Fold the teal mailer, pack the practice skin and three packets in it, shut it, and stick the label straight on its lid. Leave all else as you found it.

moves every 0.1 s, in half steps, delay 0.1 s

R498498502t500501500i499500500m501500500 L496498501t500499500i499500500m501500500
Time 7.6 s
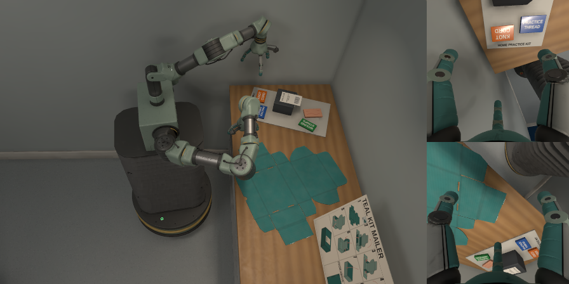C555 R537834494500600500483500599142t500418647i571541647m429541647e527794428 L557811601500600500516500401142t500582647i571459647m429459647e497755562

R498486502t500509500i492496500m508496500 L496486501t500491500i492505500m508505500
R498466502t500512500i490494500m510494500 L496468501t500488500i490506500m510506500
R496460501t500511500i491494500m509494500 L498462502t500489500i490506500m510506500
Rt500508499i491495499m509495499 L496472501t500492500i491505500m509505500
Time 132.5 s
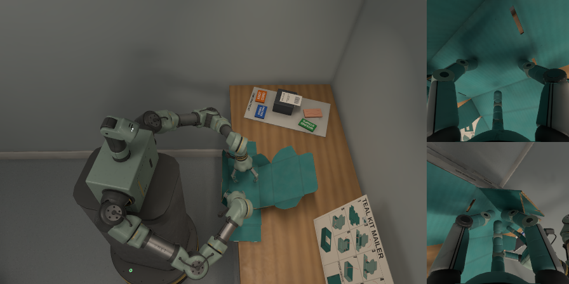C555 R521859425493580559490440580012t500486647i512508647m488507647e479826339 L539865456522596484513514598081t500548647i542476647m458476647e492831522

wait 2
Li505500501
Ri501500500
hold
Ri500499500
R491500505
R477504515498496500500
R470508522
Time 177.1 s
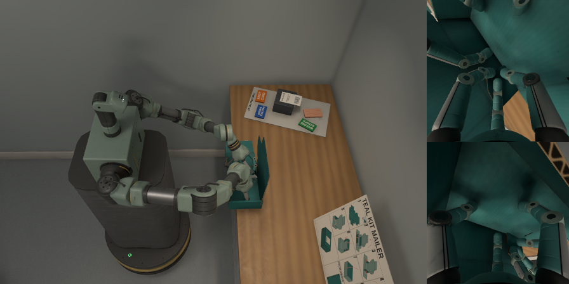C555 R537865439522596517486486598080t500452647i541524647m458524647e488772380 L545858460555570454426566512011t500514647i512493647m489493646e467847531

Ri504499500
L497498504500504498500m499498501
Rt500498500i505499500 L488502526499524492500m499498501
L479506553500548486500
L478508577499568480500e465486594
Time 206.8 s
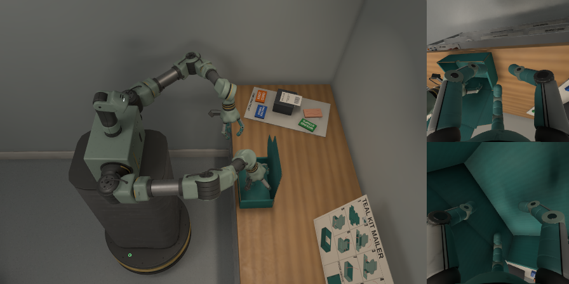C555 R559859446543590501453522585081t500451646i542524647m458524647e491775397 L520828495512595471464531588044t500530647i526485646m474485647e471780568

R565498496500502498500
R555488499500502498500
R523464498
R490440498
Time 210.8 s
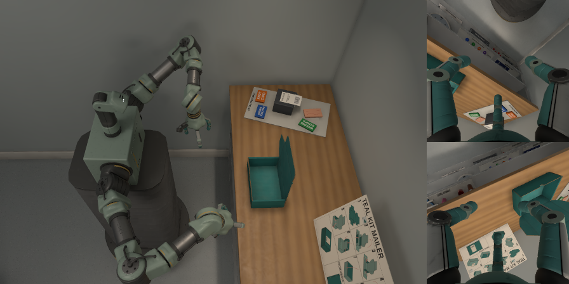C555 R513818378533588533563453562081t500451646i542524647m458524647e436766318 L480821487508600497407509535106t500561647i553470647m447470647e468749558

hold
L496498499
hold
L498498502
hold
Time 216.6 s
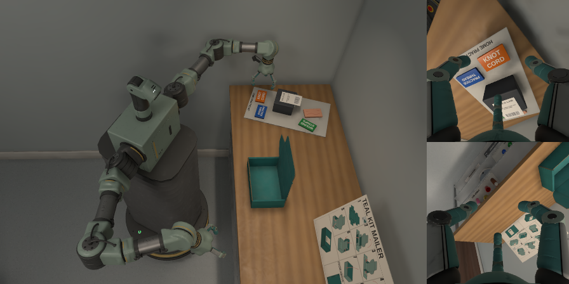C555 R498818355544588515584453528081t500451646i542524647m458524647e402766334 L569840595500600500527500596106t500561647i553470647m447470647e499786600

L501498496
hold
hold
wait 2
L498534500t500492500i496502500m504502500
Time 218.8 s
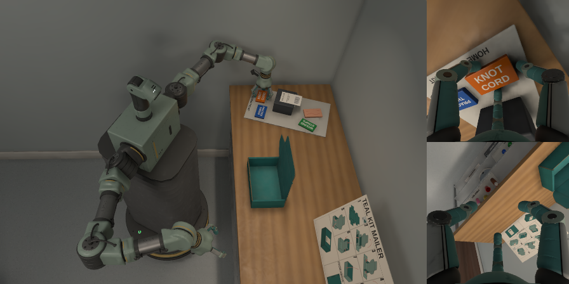C555 R498818355544588515584453528081t500451646i542524647m458524647e402766334 L570865594500600500527500596069t500544647i536479647m463479647e501789598

Lt500495500i496502500m505503500
Lt500495500i499500500m500500499
Lt500494499i492505498m508505498
Lt500488496i483510494m517510494
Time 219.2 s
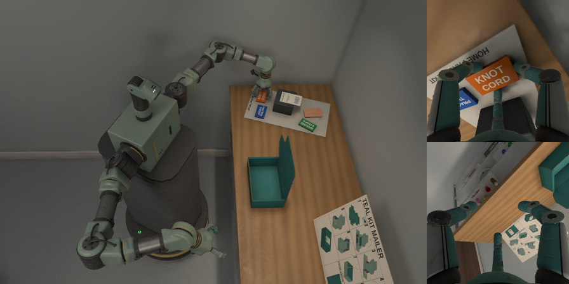C555 R498818355544588515584453528081t500451646i542524647m458524647e402766334 L570865595500600500527500596063t500539647i534480647m466480647e501789598

Lt500484494i475514490m525514491
Li476511491m524511491
Lt500490497i476508492m524508492
Lt500492498i475507492m525505492
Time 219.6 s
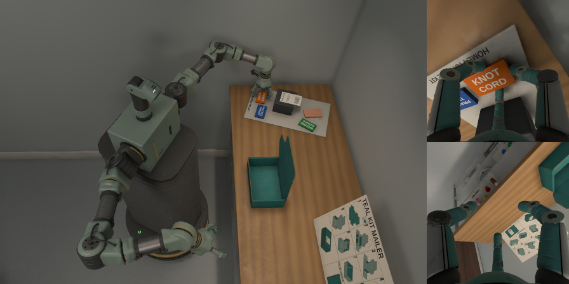C555 R498818355544588515584453528081t500451646i542524647m458524647e402766334 L570865594500600500527500596052t500531644i532486645m468486645e501789598

hold
Li475507492m525504492
Li474506491
hold
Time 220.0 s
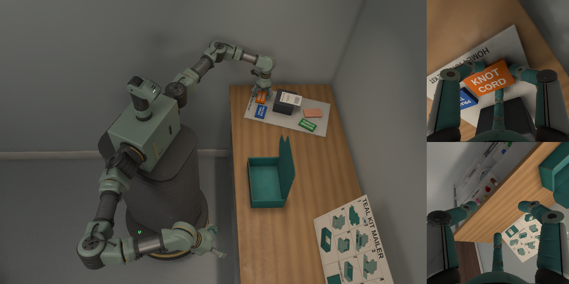C555 R498818355544588515584453528081t500451646i542524647m458524647e402766334 L570865594500600500527500596052t500531644i532485646m468485645e501789598

Li475505492m525505492
L498490498t500494499m526504492
L498480500
L498458500t500495499
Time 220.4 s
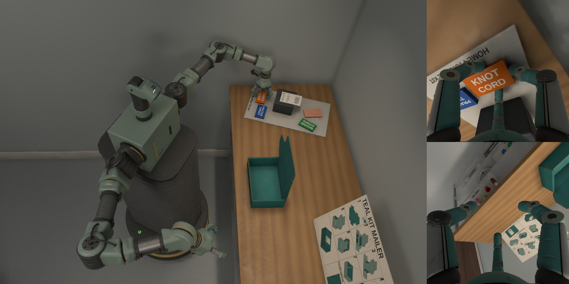C555 R498818355544588515584453528081t500451646i542524647m458524647e402766334 L570865594500600500527500596051t500530644i532484646m468484646e501789598

L498434500
L496416497t500496498i475505491m526505491
L496406499500502500500
L496420499i474505491m526504491
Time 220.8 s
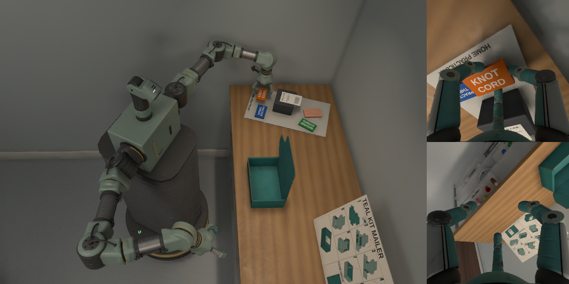C555 R498818355544588515584453528081t500451646i542524647m458524647e402766334 L570856594500600500527500596052t500530645i532484646m469483646e500788599

L498448500t500497499
Li474504491
Lm525504492
L498496500t500498500
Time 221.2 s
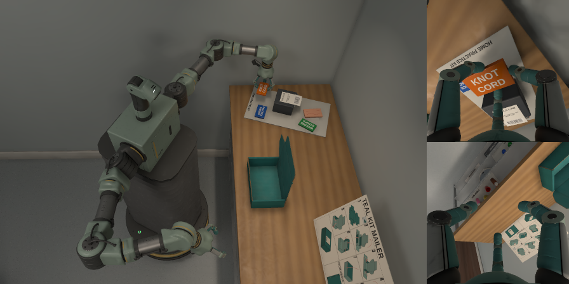C555 R498818355544588515584453528081t500451646i542524647m458524647e402766334 L570847594500600500528500596052t500530644i532483646m469483646e499787600

Lm525503492
L494490497500498500500i474504491m526503491
L484458487500496500500
L472428469500490500500t500499499i474503491
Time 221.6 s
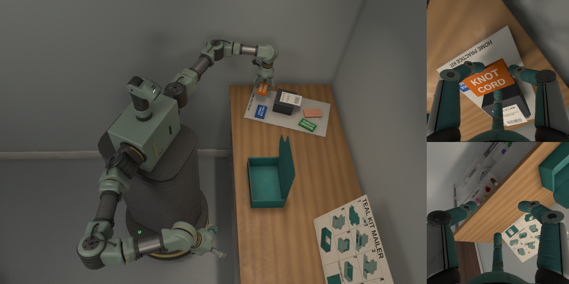C555 R498818355544588515584453528081t500451646i542524647m458524647e402766334 L570846594500600500528500596052t500530645i532483646m469482646e499787600

L469432428500474500500i473503491
L469458388500460500500
L474484358500450500500t500499500
L476494346500446500500
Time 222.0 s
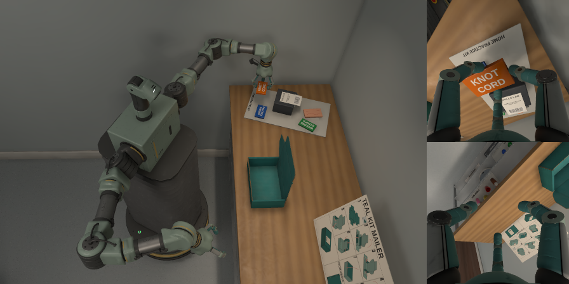C555 R498818355544588515584453528081t500451646i542524647m458524647e402766334 L566837585501600500516500599052t500530644i532483646m469482646e497786601

L476498344500442502500
L474498344498442502500
L474498344498442502500
Re504498501 L474496344498442500500e569488448
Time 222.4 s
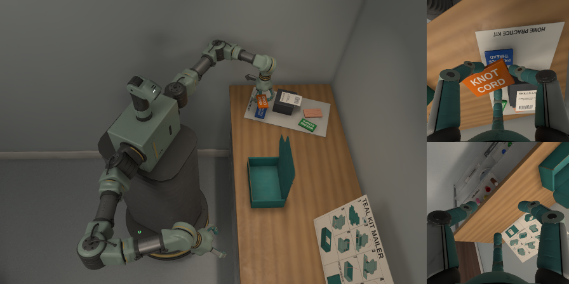C555 R498818355544588515584453528081t500451646i542524647m458524647e402766334 L562837559500600501484499599053t500530645i532483646m468482646e503786597

L474496344498442500500
L476496344500442500500
L476498346500444500500
L476498344498444500500
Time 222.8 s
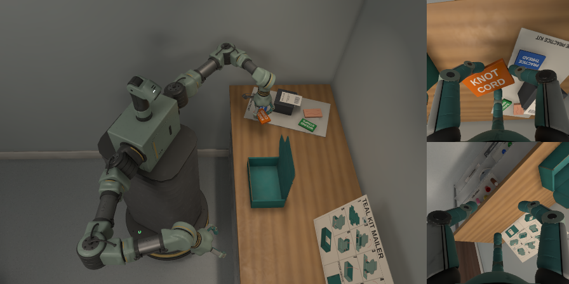C555 R498818355544588515584453528081t500451646i542524647m458524647e402766334 L558837532501600500452500588053t500530645i532483646m468482646e515784588

L480498345498444500500
L484498346498442500500
L492498345498442500500
L500500344498442500500
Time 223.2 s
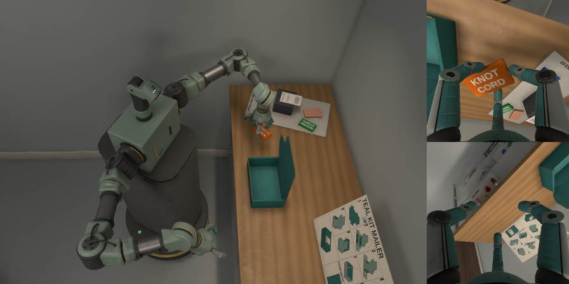C555 R498818355544588515584453528081t500451646i542524647m458524647e402766334 L556837506500600501427500568053t500530645i532483646m468482646e529780572

L506500345498442500500
L508502345498442500500
L506502345498440500500
L506502345498442500500
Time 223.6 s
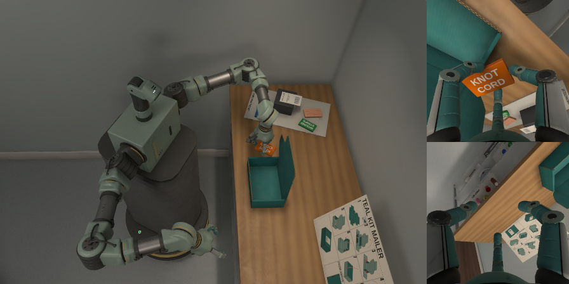C555 R498818354544588515584453528081t500451646i542524647m458524647e402766334 L556837480500600501408500540053t500530645i532483646m468482646e540775548

L506502345498442500500
L510506350498446500500
L518534363498460498500
L524570386
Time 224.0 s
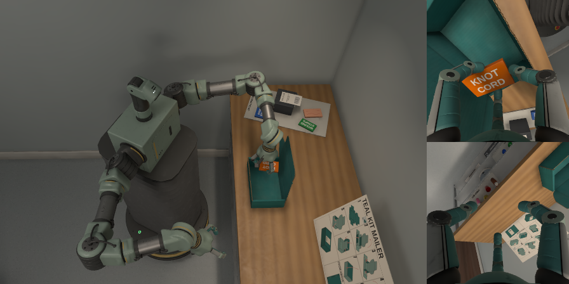C555 R498818354544588515584453528081t500451646i542524647m458524647e402766334 L558838453499600500400499507053t500530645i532483646m468482646e544772522

L521612428
L511630467
L503610494
L501574504
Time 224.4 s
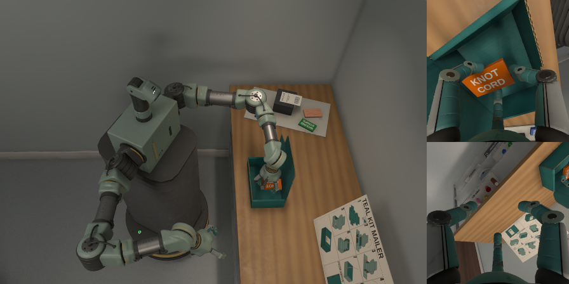C555 R498818354544588515584453528081t500451646i542524647m458524647e402766334 L561854438500600501400500497053t500530645i532483646m468482646e544782505

L499544504
L497532504
L497520504
hold
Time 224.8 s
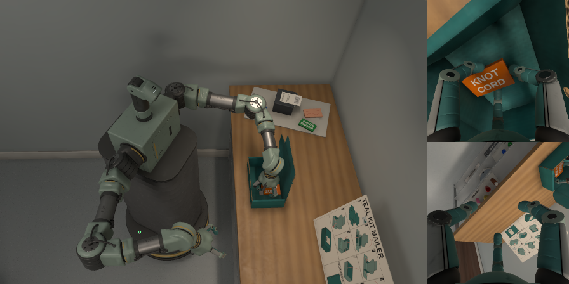C555 R498818354544588515584453528081t500451646i542524647m458524647e401766334 L562865438500600500400500498053t500530645i532483646m468482646e544789505

hold
L499498504t500500501
hold
hold
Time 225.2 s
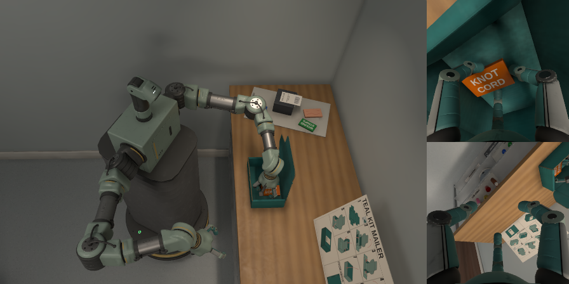C555 R498818354544588515584453528081t500451646i542524647m458524647e401766334 L562866438500600500400500498053t500530645i532483646m468482646e544790505

Lt500499499
Lt500491496i479511492m522512492
L499498506
Li478510492
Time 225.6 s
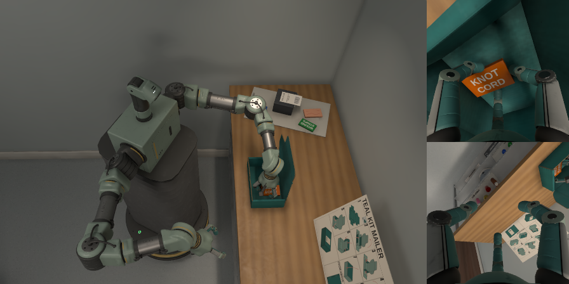C555 R498818354544588515584453528081t500451646i542524647m458524647e402766334 L562866438500600500400500498052t500530645i532483646m468482646e544790505

Lm522509492
hold
Li478508492
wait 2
Lt500496499i488504497m512504497
Lt500499500i500500501m501500500
Lt500501500i501499500m499499500
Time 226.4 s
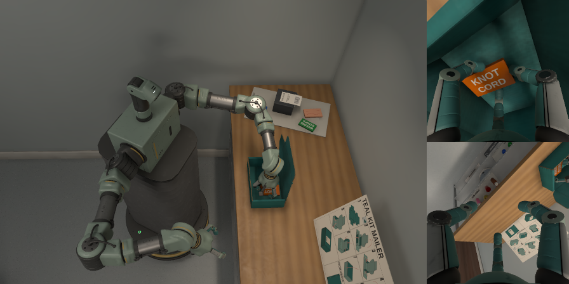C555 R498818354544588515584453528081t500451646i542524647m458524647e402766334 L562866438500600500400500498052t500530645i532485646m467484646e544790505

Lt500503500i502499500m498499500
Lt500504500i502498499m497499500
Lt500510501i506495500m494496500
Lt500517501i511491500m489491500
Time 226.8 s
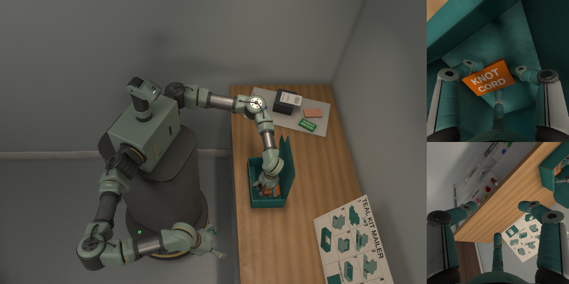C555 R498818354544588515584453528081t500451646i542524647m458524647e402766334 L562866438500600500400500498058t500533645i535484646m465483646e544790505

Lt500515501i509492500m492493500
Li505495500m495495500
Lt500504500
hold
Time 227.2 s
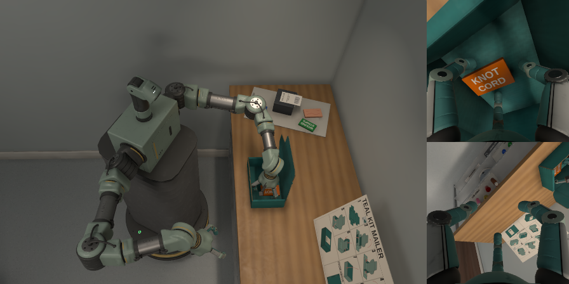C555 R498818354544588515584453528081t500451646i542524647m458524647e402766334 L562866438500600500400500498084t500549646i544475646m456475646e544790505

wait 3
L500488502
L500470502
L500434502
L497392504
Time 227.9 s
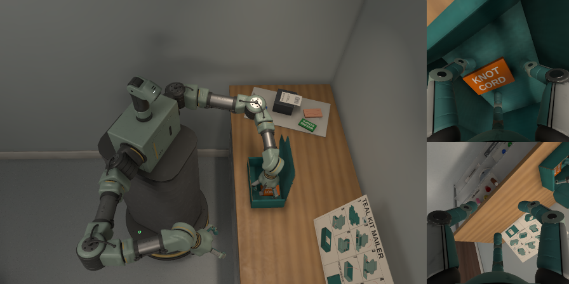C555 R498818354544588515584453528081t500451646i542524647m458524647e402766334 L562865438500600500400500498086t500551646i544475646m456475646e544789505

L491368521
L479366553
L475396567
L482438552
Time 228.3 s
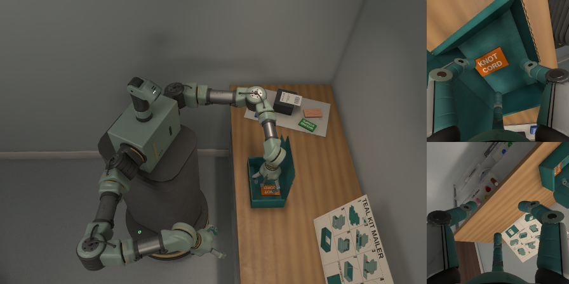C555 R498818354544588515584453528081t500451646i542524647m458524647e401766334 L561846441501600500400501498086t500551646i544475646m456475646e544776510

hold
L496492510502500502500
hold
hold
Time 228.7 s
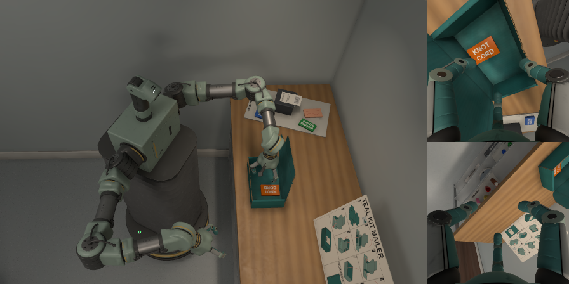C555 R498818354544588515584453528081t500451646i542524647m458524647e402766334 L558838447501600500400501498086t500551646i544475646m456475646e544771516

L496496554500520500500t500504500i503498500m497498500
L491494608500540500500t500510500i509494500m491495500
L490494652500554500500
L488494664500560500500i506496500
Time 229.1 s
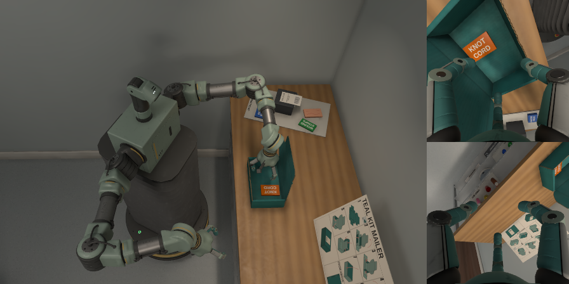C555 R498818354544588515584453528081t500451646i542524647m458524647e402766334 L558838454500600500400500507093t500555646i547473646m453473646e544771523

L488494666500560500500e472534651
L487494662500560500500e460534650
L489494662502560500500
L489494662502562500500
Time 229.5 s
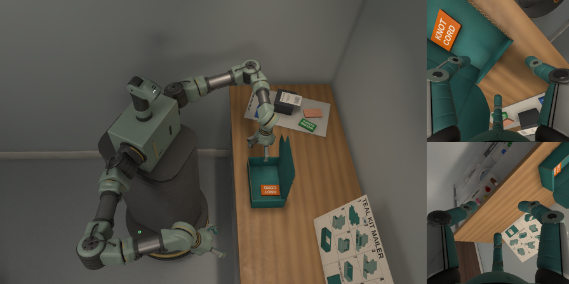C555 R498818355544588515584453528081t500451646i542524647m458524647e402766334 L556837481501600499409501541106t500561646i553469646m447470646e540776550

L497496661502568500500
L507496661502574502500
L519498661502580502500
L527498660502584500500
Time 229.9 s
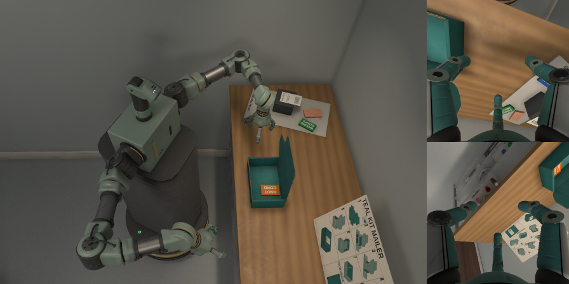C555 R498818354544588515584453528081t500451646i542524647m458524647e402766334 L556837508501600499431501572106t500561646i553469646m447470646e528780573

L529500661502586500500
L531500661502586500500
L531500661500586500500
L530500657500586498500
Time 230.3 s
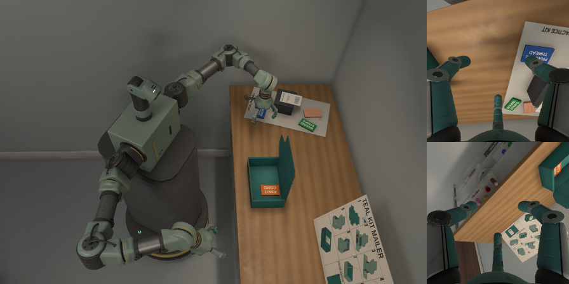C555 R498818355544588515584453528081t500451646i542524647m458524647e402766334 L561837535500600500473500596106t500561646i553469646m447470646e515784588

L527510648500582498500
L524520629502574498500
L516518590502550498500
hold
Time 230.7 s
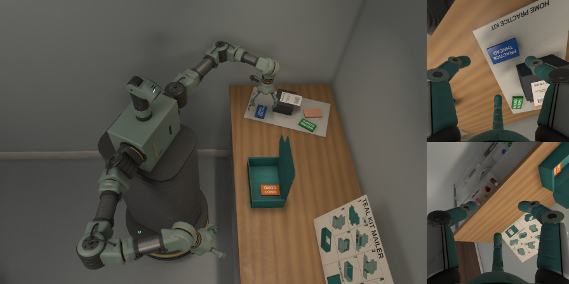C555 R498818355544588515584453528081t500451646i542524647m458524647e402766334 L566839560500600499519501598106t500561646i553469646m447470646e505786596

hold
hold
hold
hold
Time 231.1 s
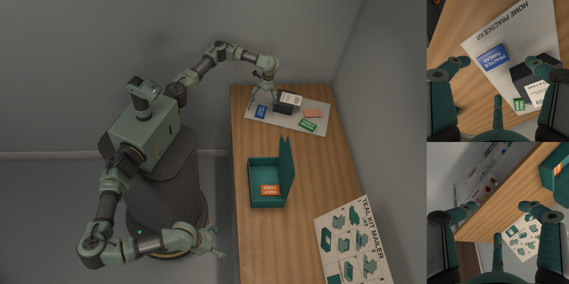C555 R498818355544588515584453528081t500451646i542524647m458524647e402766334 L567840566500600500530500595106t500561646i553469646m447470646e504786597

hold
hold
L496496497
L497496495
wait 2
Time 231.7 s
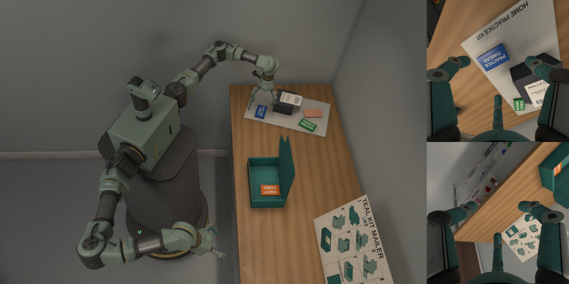C555 R498818355544588515584453528081t500451646i542524647m458524647e402766334 L567840566500600500530500595106t500561646i553469646m447470646e504786597

hold
hold
L498536500t500491500i495503500m505503500
L498574500
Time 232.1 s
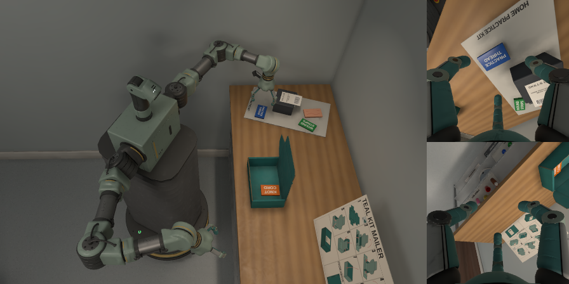C555 R498818355544588515584453528081t500451646i542524647m458524647e402766334 L567840565500600500530500595106t500561646i553469646m447470646e504786597

L496602499i495503500m505503500
L496606499500502500500t500499500i495503500m505503500
L498584500t500502500i495503500m505503500
L498558500t500501500i495503500m505503500
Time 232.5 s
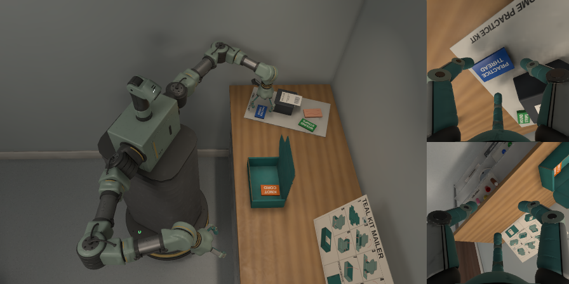C555 R498818355544588515584453528081t500451646i542524647m458524647e402766334 L567857565500600500531500595091t500553646i547473646m453473646e504788596

L498538500t500499500i495503500m505502500
L496528499t500496500i495503500m505502500
L496518499t500495500i496503500m505502500
Lt500495500i496503500m504503500
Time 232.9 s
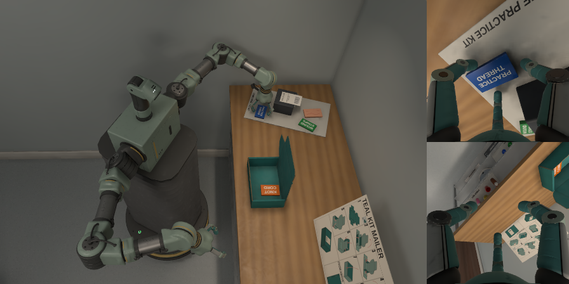C555 R498818355544588515584453528081t500451646i542524647m458524647e402766334 L567864565500600500531500595082t500551646i541476646m459476646e505789596

Lt500495500i496503500m504503500
L498498500t500495500i496502500m504503500
Lt500495500i496502500m504502500
Lt500495500i496502500m504502500
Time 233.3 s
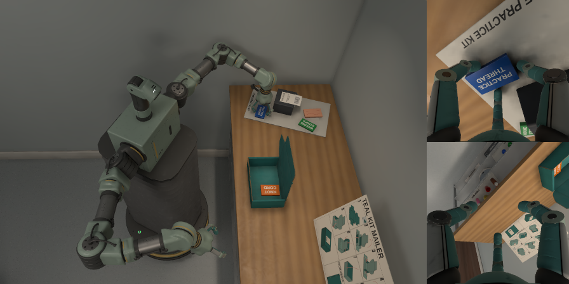C555 R498818355544588515584453528081t500451646i542524647m458524647e402766334 L567865565500600500531500595071t500545646i537479646m463479646e505789596

Lt500496500i496502500m504502500
Lt500496500i496502500m504502500
Lt500496500i500499500m500499500
Li495502499m505502499
Lt500490498i486508496m514508496
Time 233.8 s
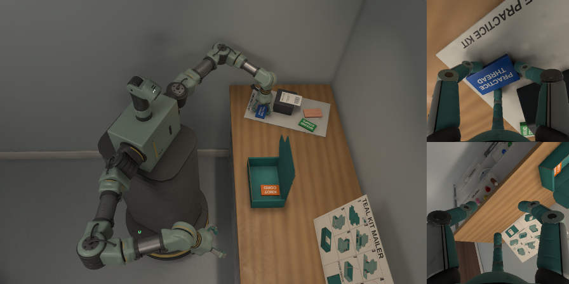C555 R498818355544588515584453528081t500451646i542524647m458524647e402766334 L567865565500600500531500595064t500541646i534480647m466480647e505789596

Lt500485496i478513492m522513492
Lt500484496i477513492m523513492
Li477510492m523510492
Lt500490497i476509492m522506493
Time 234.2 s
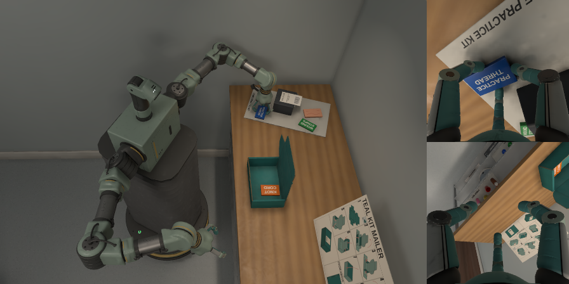C555 R498818355544588515584453528081t500451646i542524647m458524647e402766334 L567865565500600500531500595054t500534645i533484646m468486645e505789596

Li475508492m523504493
Lm523503493
Lm524503493
hold
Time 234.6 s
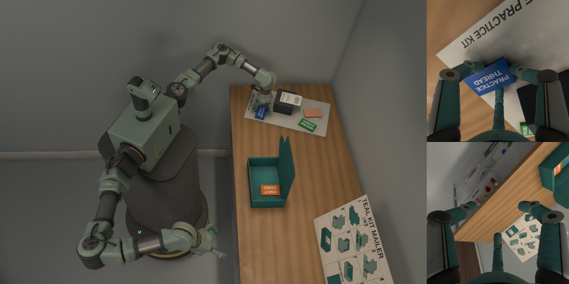C555 R498818355544588515584453528081t500451646i542524647m458524647e402766334 L567865565500600500531500595053t500532645i533484646m468486645e505789596

Li475508491
Lt500493498i475507492m525503492
hold
L498492500
L498480500t500494498i475506492m524502492
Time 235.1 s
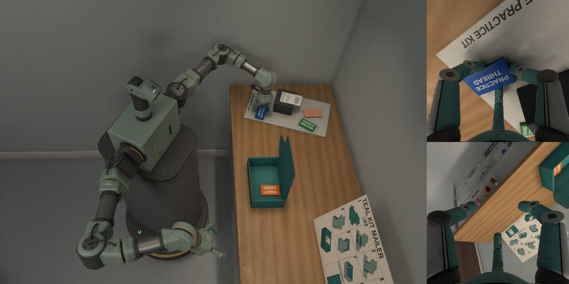C555 R498818355544588515584453528081t500451646i542524647m458524647e402766334 L567865565500600500531500595053t500531645i533483646m469485646e505789596

L498460500
L498434500t500495498m524503492
L498416502m525503492
L496406501t500496499i474505492
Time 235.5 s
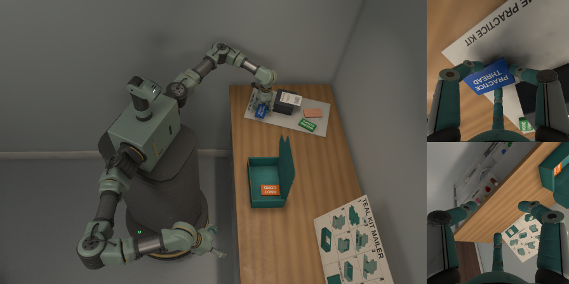C555 R498818355544588515584453528081t500451646i542524647m458524647e402766334 L567860565500600500531500595053t500531644i533483646m469484646e505789596

L496420499
L498450500m525502492
L498478500t500497499
hold
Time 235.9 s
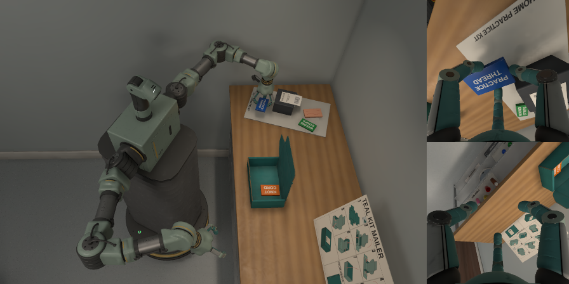C555 R498818355544588515584453528081t500451646i542524647m458524647e402766334 L567847565500600500531500595053t500531645i533483646m469483646e504787597

L498496500i473505491
Lt500498499i473504491
L496490497
L485458490500494500500t500498500
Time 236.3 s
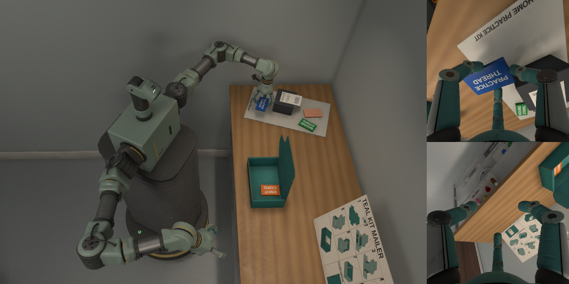C555 R498818355544588515584453528081t500451646i542524647m458524647e402766334 L567846565500600500531500595054t500531644i533482646m469483646e504787597

L472428473500486500500
L468434436500464500500i472504491
L468460396500442500500i472503491
Re504498501 L473484366500428500500e555494460
